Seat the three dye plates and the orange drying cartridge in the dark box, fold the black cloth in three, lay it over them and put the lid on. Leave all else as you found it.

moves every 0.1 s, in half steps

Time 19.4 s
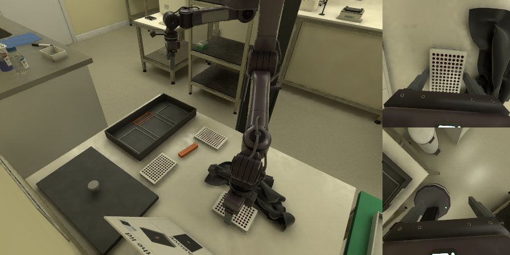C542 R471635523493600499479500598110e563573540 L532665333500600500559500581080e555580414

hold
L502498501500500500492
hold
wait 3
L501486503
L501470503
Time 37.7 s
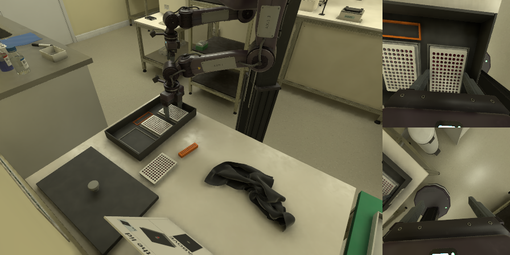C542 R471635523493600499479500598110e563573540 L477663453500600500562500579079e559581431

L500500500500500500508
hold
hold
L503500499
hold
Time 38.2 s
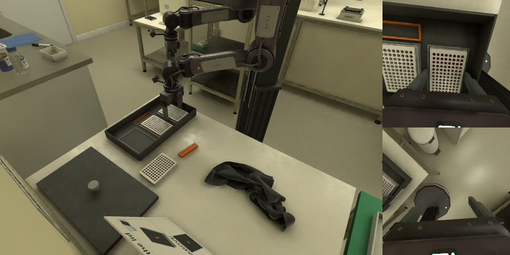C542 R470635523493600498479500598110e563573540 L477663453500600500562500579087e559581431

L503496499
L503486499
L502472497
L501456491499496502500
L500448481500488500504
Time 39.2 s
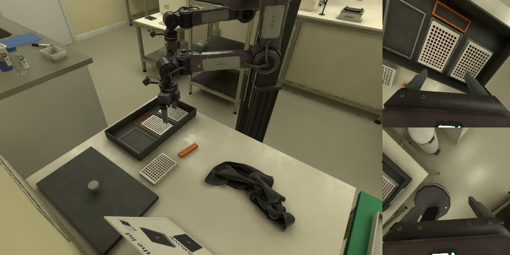C542 R470635523493600499479500598110e563573540 L475650432500600500524500597096e562581427

L489496408500448500505
L489498408500448500500
L490498406498446499500
L490498406498446499500
L489496408500448500504
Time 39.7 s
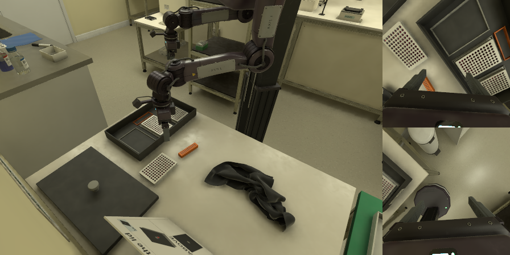C542 R470635523493600499479500598110e563573540 L471650406500600500473500596102e555581430

L489496408499448502500
L489496408497448501500
L491498409498448499500
L490498411500450500500
L492508423500458500500
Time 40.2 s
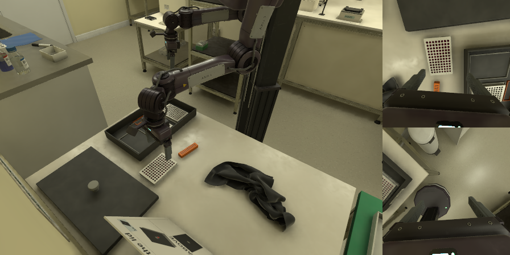C542 R470635523493600499479500598110e563573540 L468650381500600501431500572102e542580426

L495522441498468499503
L497538466497480501500e455490501
L499546486499492502500
L501538498
L502526501
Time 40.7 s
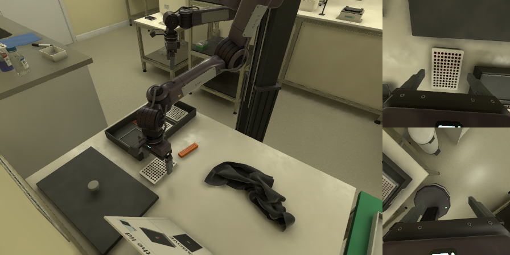C542 R470635523493600499479500598110e563573540 L467660374500600501422500563105e532578426

L502512501
L502502501
hold
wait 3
L502498504
hold
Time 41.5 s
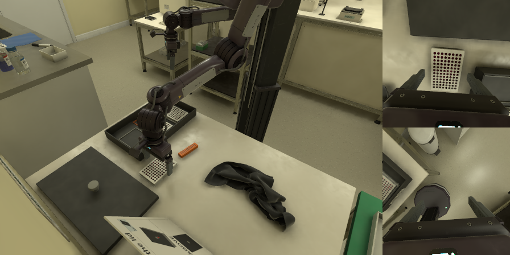C542 R470635523493600499479500598110e563573540 L467661374500600500422500563105e532578427

hold
hold
L502502501
L503506499
L503510499
L500514500
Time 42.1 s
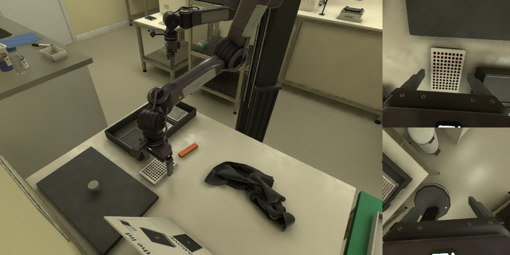C542 R470635523493600499479500598110e563573540 L467663374500600500422500563105e531578427

L500514500
L502510501
L503506502
hold
hold
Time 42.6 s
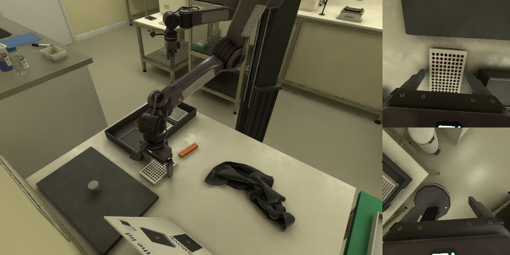C542 R471635523493600499479500598110e563573540 L467665374500600500422500563105e530578427

L503498499500500500492
hold
hold
hold
L502498501500500500492
hold
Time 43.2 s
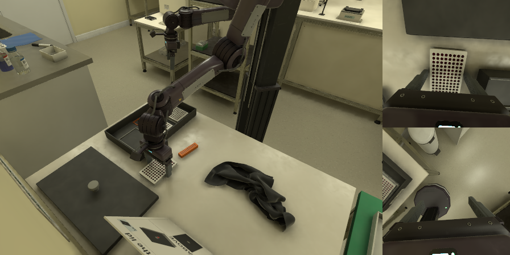C542 R470635523493600499479500598110e563573540 L467665374500600500422500563089e530578427

L502498501500500500492
hold
L500498500500500500492
hold
L502498501
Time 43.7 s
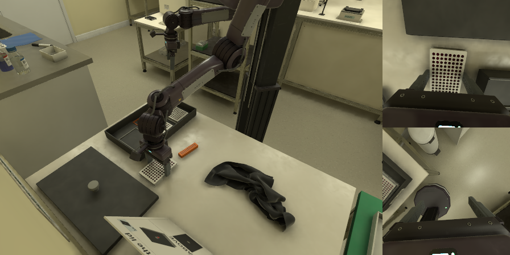C542 R470635523493600499479500598110e563573540 L467665374500600500422500563079e530578426

hold
L502498501500500500492
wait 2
L502488501
L502474501
L502456501
L502442501500502500500
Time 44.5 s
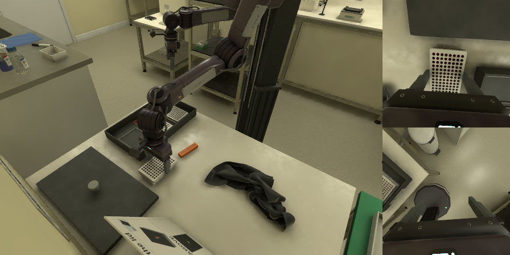C542 R470635523493600499479500598110e563573540 L467660374500600500422500563079e532578426

L496442507500510500500
L491452515500520500500
L484470528500532500500
L477486535500542500500
L474494540500548500500
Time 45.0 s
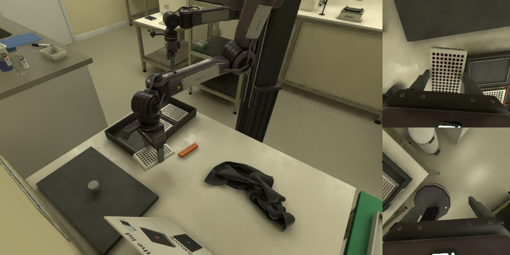C542 R471635523493600499479500598110e563573540 L463650380500600500440500580079e537580424

L473496542500550500500
L474496540502552501500
L474496540502552501500
L474496540499550502500
L473494542499550502500
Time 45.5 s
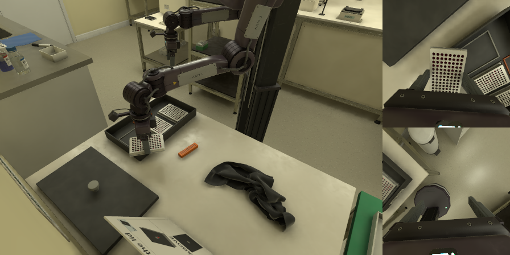C542 R470635523493600499479500598110e563573540 L455649391500600500485500599079e537580424

L473494542500550500500
L472496539502550501500
L472496539502550501500
L473496542500552500500
L475496539500550500500
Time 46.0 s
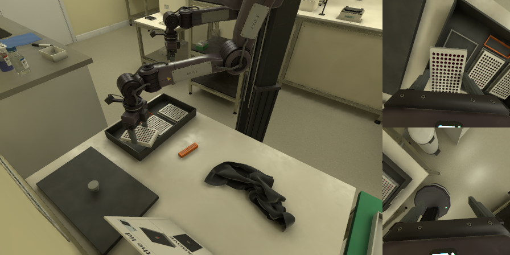C542 R470635523493600499479500598110e563573540 L447648402500600500534500594079e534579423

L476496537502546501500
L481502533502538501500
L486508524499528502500
L493518512500516500500
L498528503
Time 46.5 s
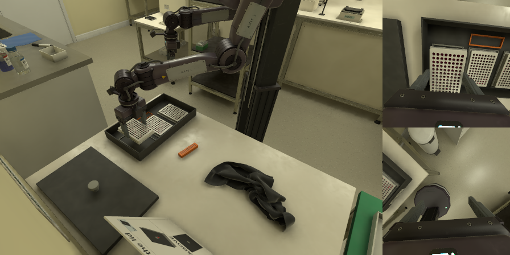C542 R470635523493600499479500598110e563573540 L442651409500600500562500579079e530578423

L502536501
L502538501499500502500
L503530499
L503520499
L502508501
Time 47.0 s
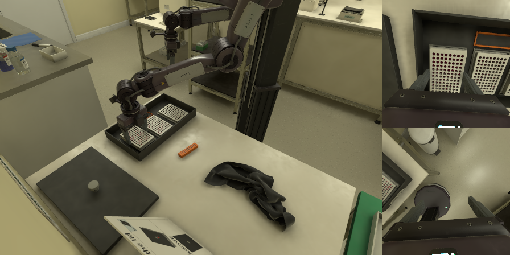C542 R470635523493600499479500598110e563573540 L442660409500600500562500579079e527577423

hold
hold
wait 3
L503498499
L502498497
hold
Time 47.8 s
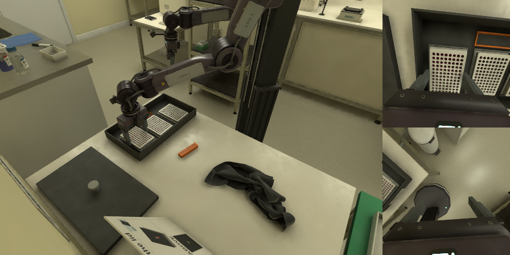C542 R470635523493600499479500598110e563573540 L442660409500600500562500579079e527577423

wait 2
L502500501
L503502502
L503506502
L503510499
L503510499
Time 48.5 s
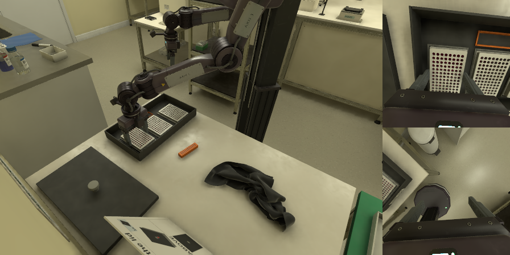C542 R470635523493600499479500598110e563573540 L442662409500600500562500579079e527577423

L502508501
L502504501
hold
hold
L502498501502500501510
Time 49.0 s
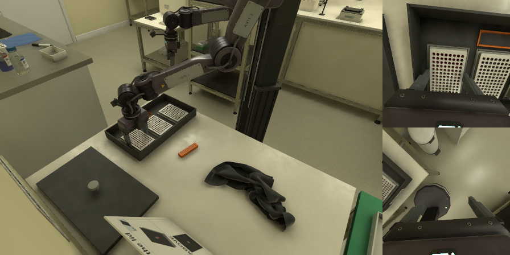C542 R470635523493600499479500598110e563573540 L442663409500600500562500578079e526577423

L502498501502500501508
hold
hold
hold
hold
L503492499
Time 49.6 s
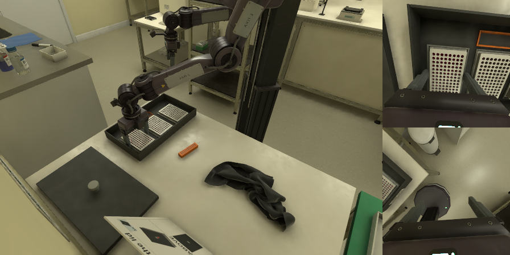C542 R470635523493600499479500598110e563573540 L442663409500600500562500578087e526577423

L503480499
L507464500500500500504
L514448496
L535450493500504500509
L559462486500506500500
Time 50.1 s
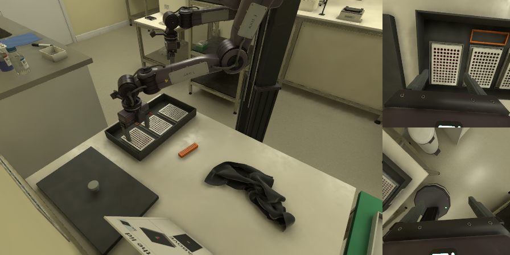C542 R470635523493600499479500598110e563573540 L446653409500600500563500578087e534579423

L582478479498508499513
L596490475500510500500
L603496475500510500505
L605498476501510498500
L603498475501510498504
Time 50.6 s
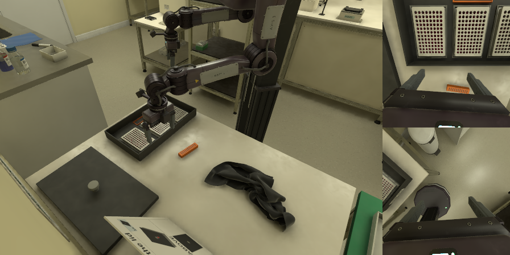C542 R471635523493600499479500598110e563573540 L471650402500600500570500572105e558581426

L602498477500510500500
L594504479498508499500
L578516481498508499500
L554530488500506500500e525490524
L528544496e502496515
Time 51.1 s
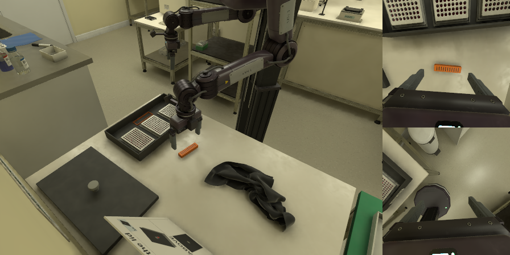C542 R471635523493600499479500598110e563573540 L494653397499600500575500566109e574577434

L512546500
L503534499
L503520499
hold
hold
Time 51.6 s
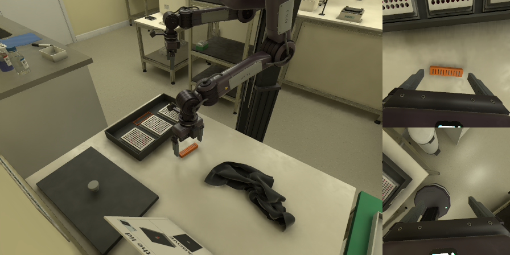C542 R470635523493600499479500598110e563573540 L495661397500600500575500566109e573578434

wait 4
L500500500
hold
hold
hold
L502502501
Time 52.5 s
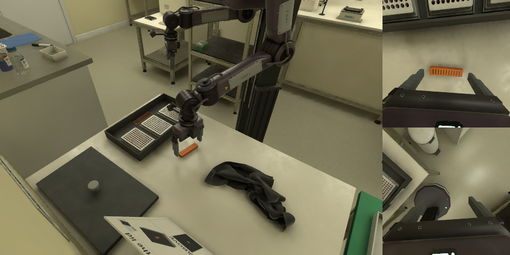C542 R471635523493600499479500598110e563573540 L495661397500600500575500566109e572578434

L502506501
L500512500
L501516498
L503514499
L502510501500502500500
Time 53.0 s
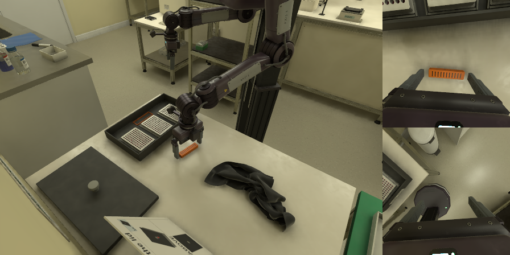C542 R470635523493600499479500598110e563573540 L495665397500600500575500566109e571578433

L502506501
hold
hold
L502498501500500500492
hold
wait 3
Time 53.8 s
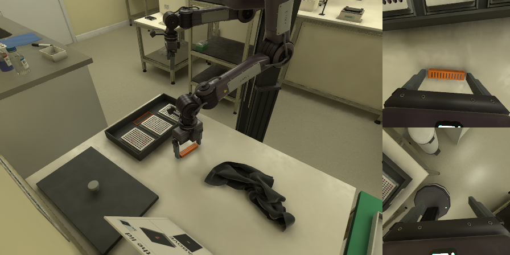C542 R471635523493600499479500598110e563573540 L495665397500600500576500565101e571578433

L503500499500500500492
hold
L500500500500500500492
hold
L502498501500500500492
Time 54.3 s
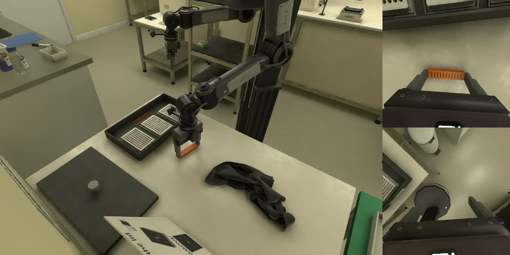C542 R471635523493600499479500598110e563573540 L495665397500600500576500566089e571578433

hold
hold
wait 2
L502488501
L502472501
L501452503
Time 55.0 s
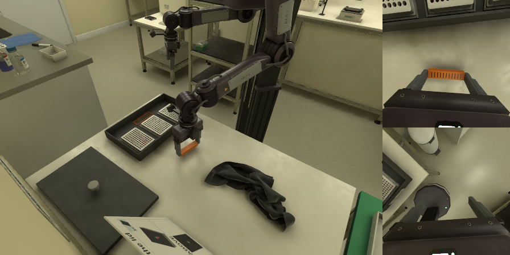C542 R470635523493600499479500598110e563573540 L495661397500600500576500566089e572578433

L497440505
L484444516500498500500
L467456532500496500500
L446472547500494500500
L433486563500492500500
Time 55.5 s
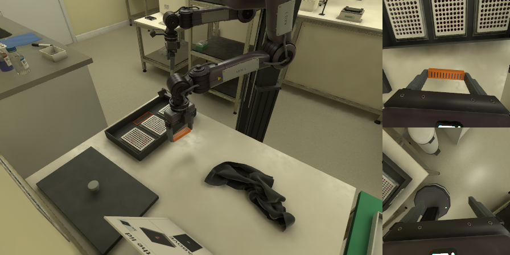C542 R471635523493600499479500598110e563573540 L485650405500600500573500568089e572578431

L424494569500492500500
L422496573500492500500
L424494574502492501500
L424494574501494503500
L424494574501494503500
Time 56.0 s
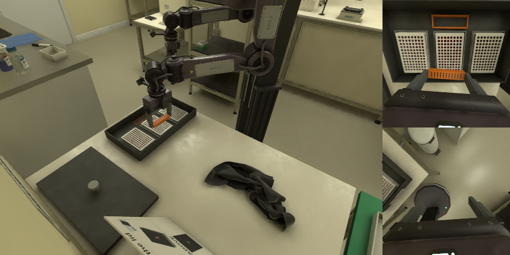C542 R470635523493600499479500598110e563573540 L464649425500600500568500573089e555581425

L425494572500492500500
L425496572500492500500
L426496570502492501500
L438500558502494501500
L453506544499496502500
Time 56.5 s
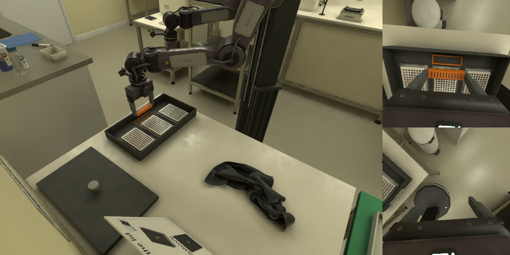C542 R470635523493600499479500598110e563573540 L444649443501600500563500578089e533578430

L475516527
L491526511
L502536501e489496498
L503540499502498501500e488498493
L501532498e487498495
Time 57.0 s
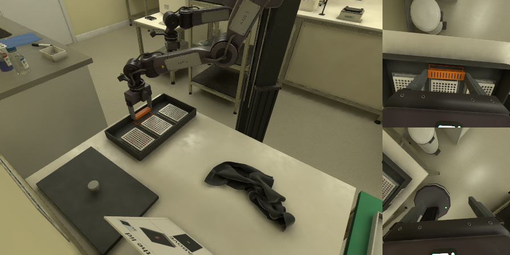C542 R471635523493600499479500598110e563573540 L442658446500600500562500579089e527576431

L501522498
hold
L503500499
hold
hold
hold
